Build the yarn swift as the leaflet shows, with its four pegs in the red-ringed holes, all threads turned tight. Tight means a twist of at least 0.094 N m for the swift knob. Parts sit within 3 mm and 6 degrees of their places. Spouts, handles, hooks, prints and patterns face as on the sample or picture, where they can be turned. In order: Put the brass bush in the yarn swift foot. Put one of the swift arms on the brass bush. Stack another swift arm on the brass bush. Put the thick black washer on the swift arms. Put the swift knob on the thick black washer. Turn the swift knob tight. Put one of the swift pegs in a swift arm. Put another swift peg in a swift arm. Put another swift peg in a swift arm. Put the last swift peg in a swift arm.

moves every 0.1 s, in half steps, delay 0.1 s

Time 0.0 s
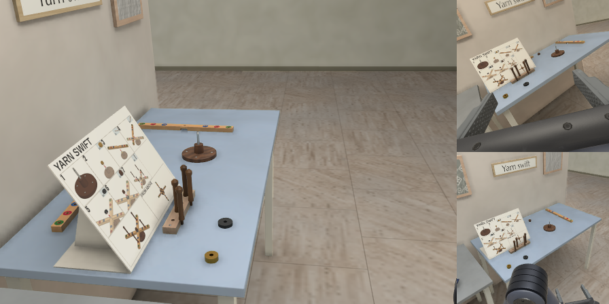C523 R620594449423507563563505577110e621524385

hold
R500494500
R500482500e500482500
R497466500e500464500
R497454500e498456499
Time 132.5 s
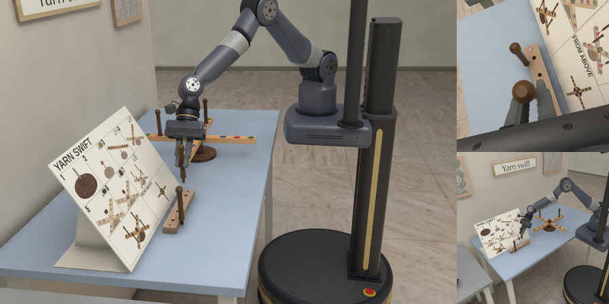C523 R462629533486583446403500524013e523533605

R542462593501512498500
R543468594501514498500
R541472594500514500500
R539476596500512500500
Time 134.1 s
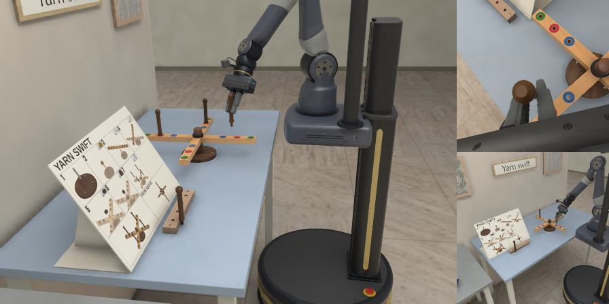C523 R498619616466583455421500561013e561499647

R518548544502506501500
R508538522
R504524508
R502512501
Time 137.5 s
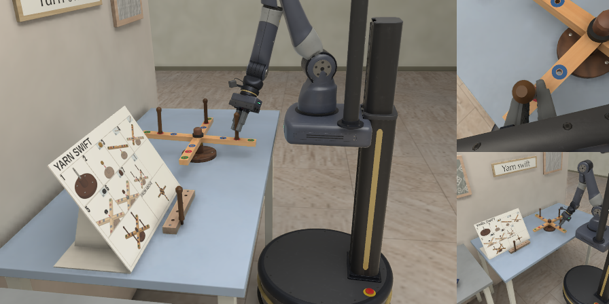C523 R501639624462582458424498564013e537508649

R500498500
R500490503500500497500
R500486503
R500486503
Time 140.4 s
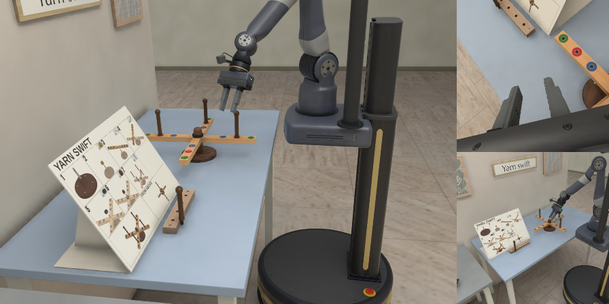C523 R493611592470584455417500556034e562499642

R462514400498492499500
R462516400498492499500
R462518400501494498500
R462520402501494498500
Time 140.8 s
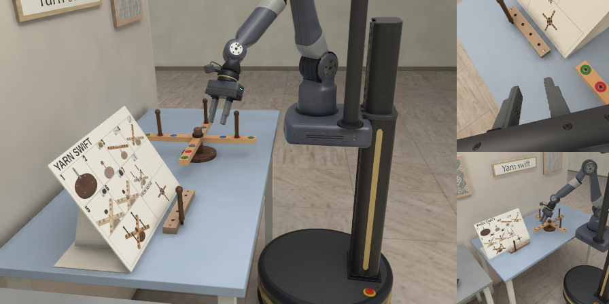C523 R485614570473585454414500551034e550504630

R463524404500494500500
R462528402500494500500
R462532402498494499500
R464534407498494499500
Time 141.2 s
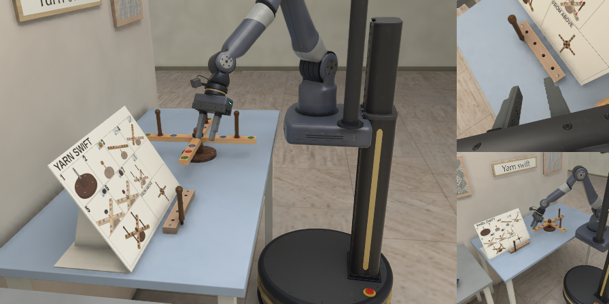C523 R476619548475585454412499547034e540514616

R462540408500496500500
R464546412500496500500
R469552422500496500500
R475552437
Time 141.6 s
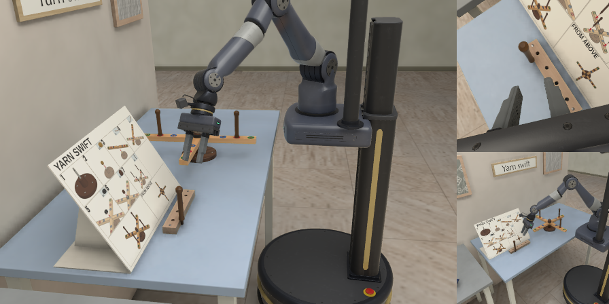C523 R468627527478586454410500544034e530528602

R482544459499498502500
R490530481
R495514493
R500504500
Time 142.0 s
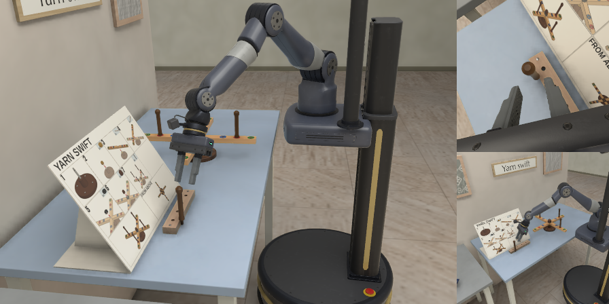C523 R463637517478586454409500542034e526540595

hold
hold
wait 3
R502498504
hold
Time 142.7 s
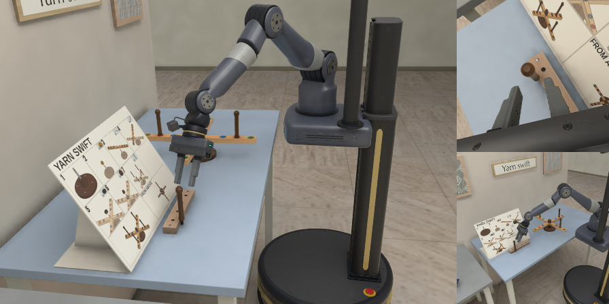C523 R463637517478586453409500542034e525540594

hold
R502498501
hold
R501504498
R498512493
R495522488
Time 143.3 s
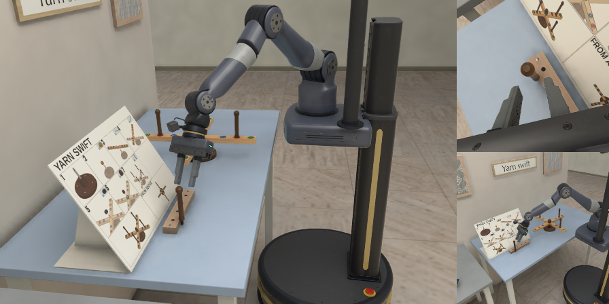C523 R463638516478586453409500542034e525541594

R494530485
R493532484
R494530485
R495526488
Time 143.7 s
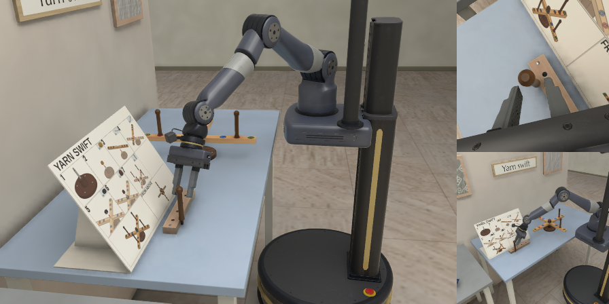C523 R461645513478586453409500542034e523547591

R495524488
R495524488
R496520489
R497512495
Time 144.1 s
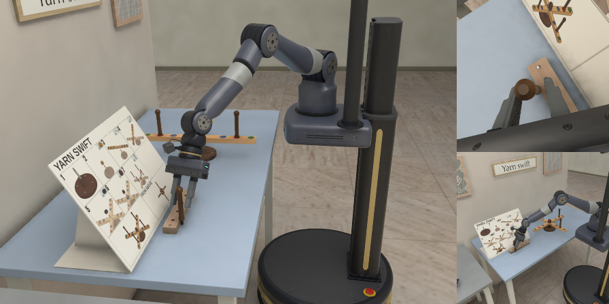C523 R460650509478586453409500542034e522554589

hold
hold
R502496501500500500474
hold
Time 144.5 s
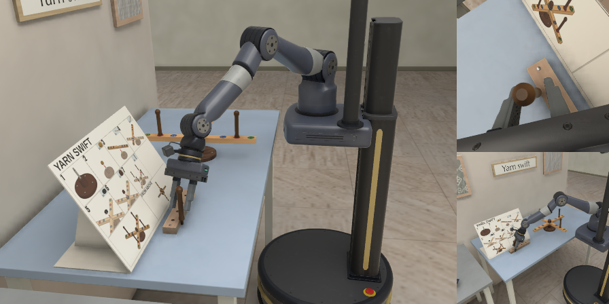C523 R460652509478586453409500542034e521556588

hold
hold
hold
hold
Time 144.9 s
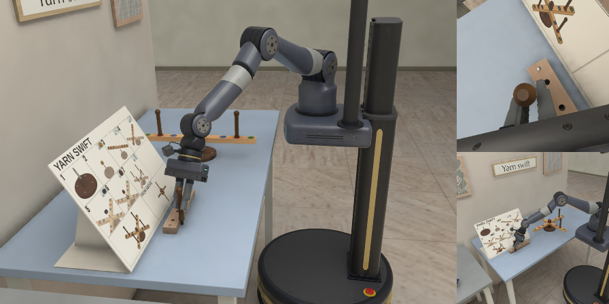C523 R460652509478586453409500542013e521556588

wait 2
R502488501
R502478501
R502468501
R500464503
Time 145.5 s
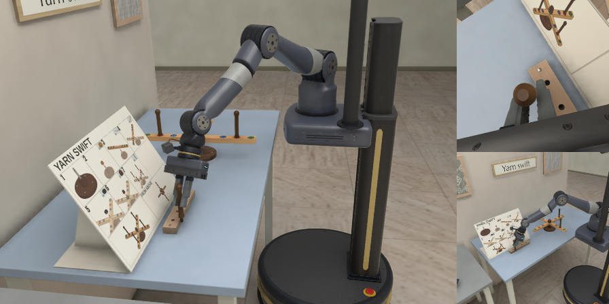C523 R460649509478586453409500542013e522554588

R502456507
R501446517
R501436540
R501432564
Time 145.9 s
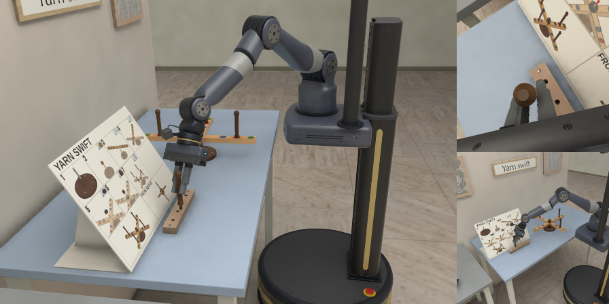C523 R460639511478586453409500542013e523548591

R501438582
R501448595
R501458601
R500464602
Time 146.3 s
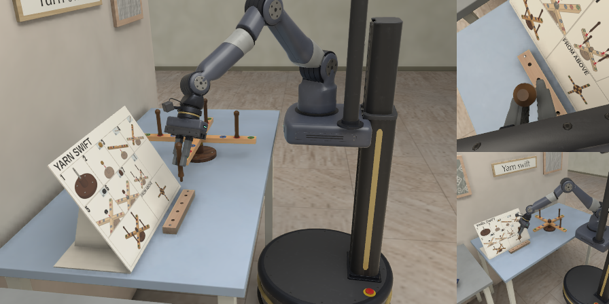C523 R460626530478585453409500542013e526532602

R499470607
R500478605
R500482605
R501486608
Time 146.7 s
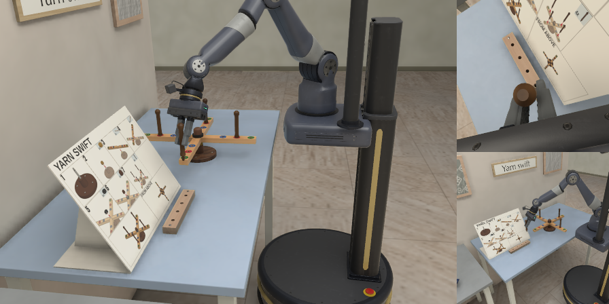C523 R459621552478586453409500542013e529521616

R499490609
R499496609
R501506608
R502514603
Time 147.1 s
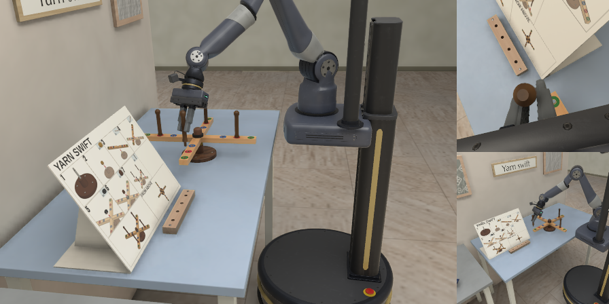C523 R459619576478585453409500542013e531514628

R501528592
R501538574
R501538543
R501530517
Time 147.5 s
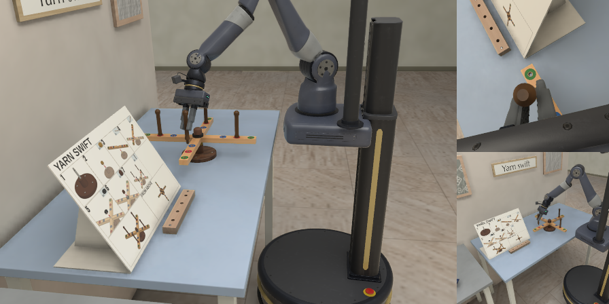C523 R459626594478586453409500542013e528514636

R502516504
R502504501
hold
hold
R502506501
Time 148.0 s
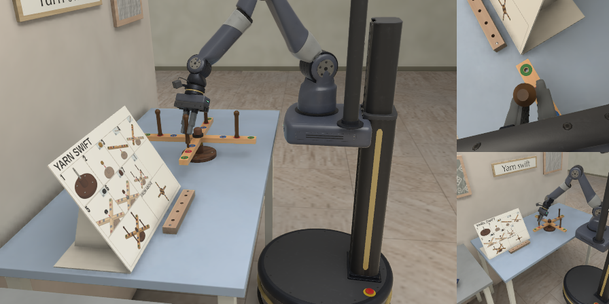C523 R459629595478586453409500542013e526516636

R502514501
R502518501
R502520501
R502522501
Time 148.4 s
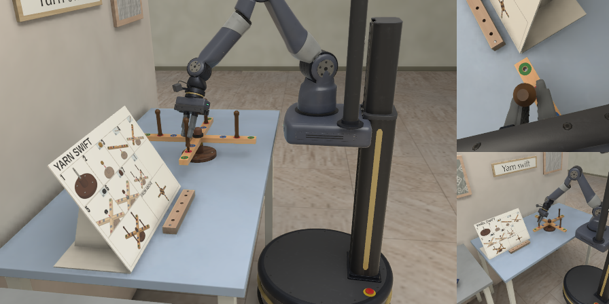C523 R459633594478586453409500542013e524517636

R502522501
R502518501
R503516503
hold
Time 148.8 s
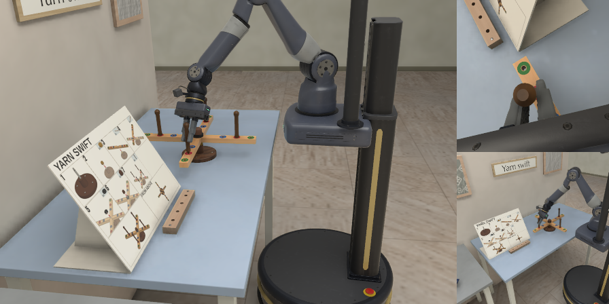C523 R459637594478586453409500542013e521519635

R502506501
hold
hold
R502508501
R502512501501500498500
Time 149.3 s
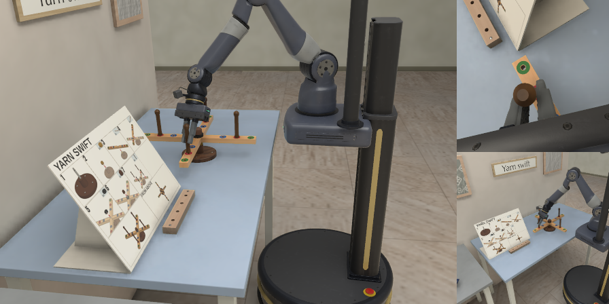C523 R459638594478586453409500542013e521520635

R502512501
R503510500503500500500
hold
hold
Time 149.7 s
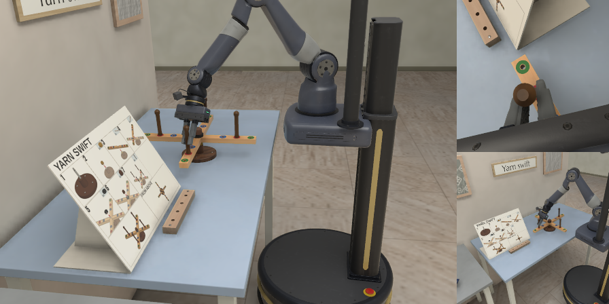C523 R459639594478586454409499542013e520521634

R502500501
R502490501498500499500
R502486501
R502484501497500500500
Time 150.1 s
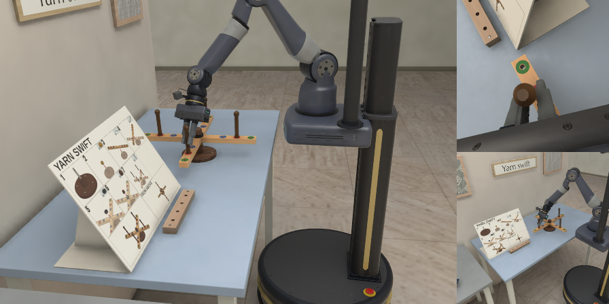C523 R459638594478586454409500542013e521520634

R502490501
hold
hold
R502500501
R502504501500500500521
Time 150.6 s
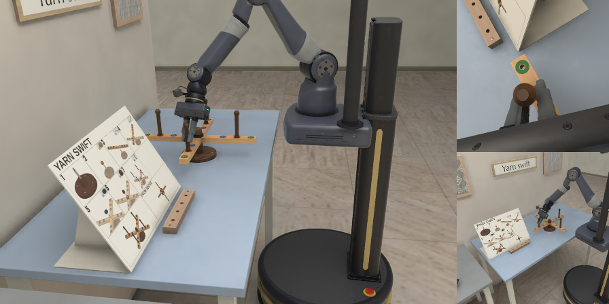C523 R459636594478586453409500542013e521520635

hold
hold
hold
R503496503
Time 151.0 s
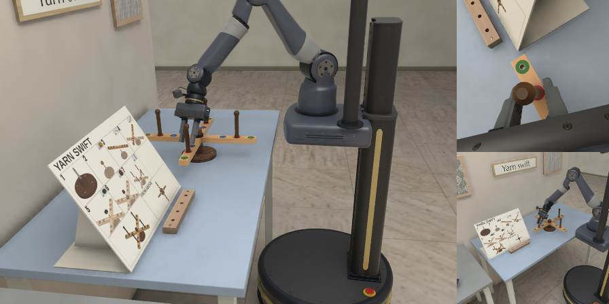C523 R459637594479586453409500542034e521520635

R504488508
R508476515
R512460523
R517444530500500500540
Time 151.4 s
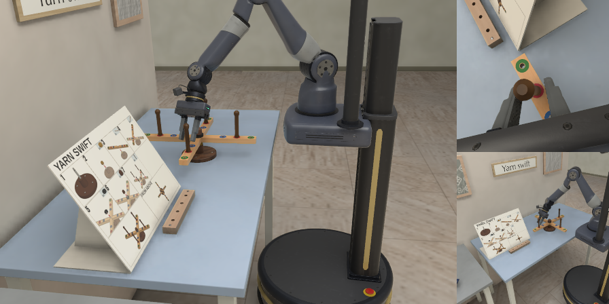C523 R460634596479586453409500542034e524517637

R526430535500500500540
R538426535500500500540
R558424528500500500540
R574428518500500500540
